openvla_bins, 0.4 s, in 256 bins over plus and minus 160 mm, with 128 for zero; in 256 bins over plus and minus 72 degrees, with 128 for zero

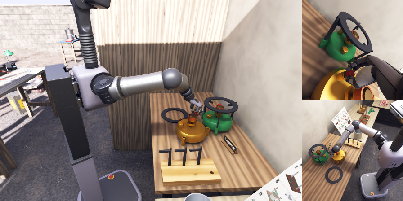R 278 81 1036, -2 87 48, 97 12 -19, 10, tips 11 27 104, 23 46 103, 5 54 105, -8 36 47. Base. Camera 697, -1 -88 -48

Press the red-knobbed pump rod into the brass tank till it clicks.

127 130 130 128 128 128 1 129 129 126 128 128 128 128 128 128 128 128 128 128 128 128
